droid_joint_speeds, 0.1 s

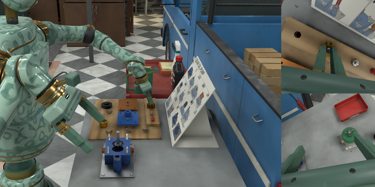R joints -5 61 53 141 120 -127 -99, 352 -430 345, 68 -2 -73, -15 -98 -12, 110. L joints 79 56 -98 90 -137 66 41, 543 372 50, 34 9 -93, 25 -97 0, 11. Torso joints 382. Base. Camera 438 -1152 763, 3 91 -40, 100 -3 1

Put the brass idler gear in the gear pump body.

[0.00, 0.00, 0.00, 0.00, 0.00, 0.00, 0.00, 0.00, 0.10, 0.06, 0.01, 0.08, 0.03, 0.11, -0.07, 1.00, 0.000, 0.000, 0.000, 0.00]
